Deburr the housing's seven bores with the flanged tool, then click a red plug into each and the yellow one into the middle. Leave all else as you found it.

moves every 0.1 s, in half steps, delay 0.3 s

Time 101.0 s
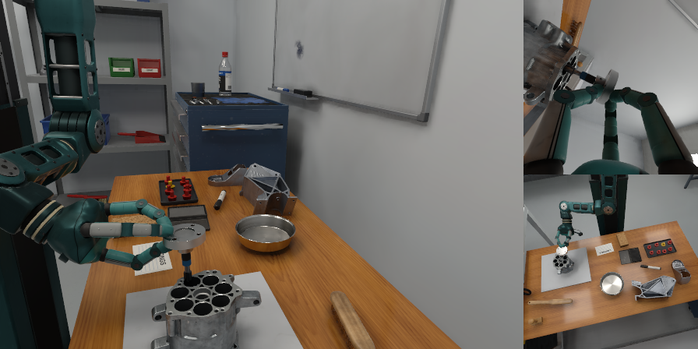C518 R466559363600499505499400501005t500479653i505503647m495503651e405536425

R523500484
R515502477
R506502473
R498502470
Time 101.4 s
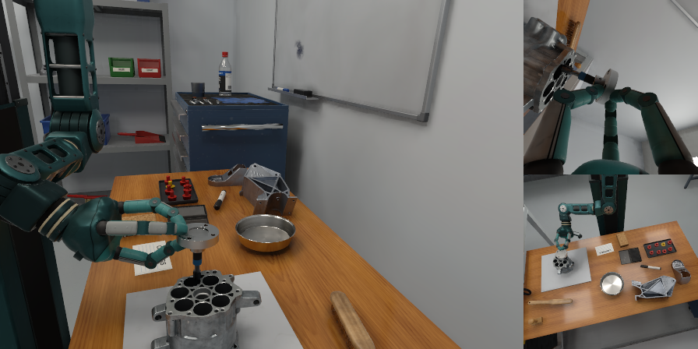C518 R471559363600500506500400501005t500480652i505503647m495503651e405536425

R489504474
R481504480
R474504488
R474504495498502499500
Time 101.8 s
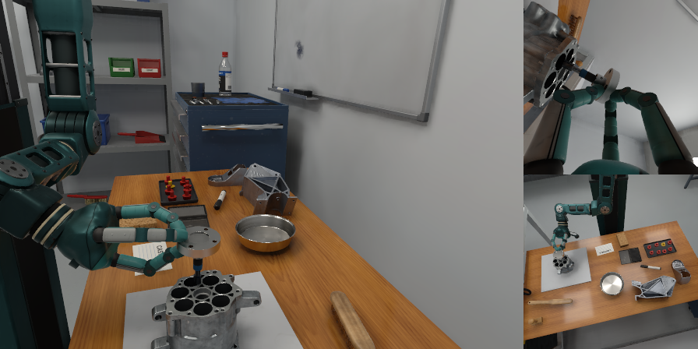C518 R471559358600500506500400500005t500479653i505503647m495503651e406536420

R474504505
R477504514
R485502523t500530483
R493502523
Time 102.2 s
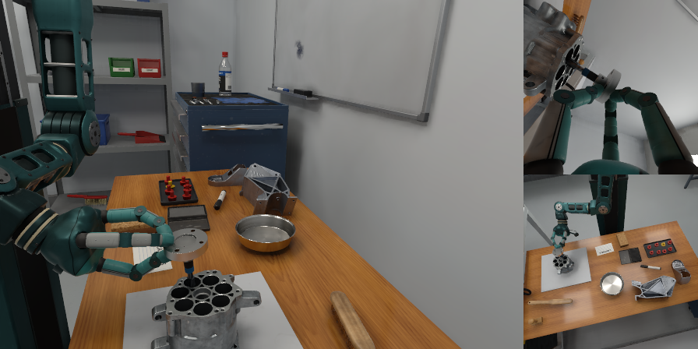C518 R467559356600499506500400500005t500479653i505503647m496503651e405536418

R496500505
R500500485
R507500475
R514498475
